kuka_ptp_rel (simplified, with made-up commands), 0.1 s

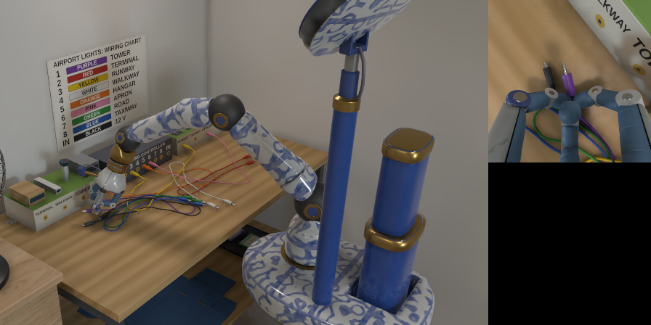R joints -24 41 -9 80 32 45 67, 635 256 21, 22 36 -91, 38 -89 -26, 10, tips 0 -5 130, 10 8 131, 18 -10 96. Torso joints 393. Base. Camera -513 1217 960, 49 -74 -46, -82 -57 4

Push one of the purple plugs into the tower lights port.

PTP_REL {A1 -4.81, A2 -3.28, A3 -3.64, A4 5.77, A5 -0.62, A6 -5.58, A7 8.26}
GRIP(0.0)
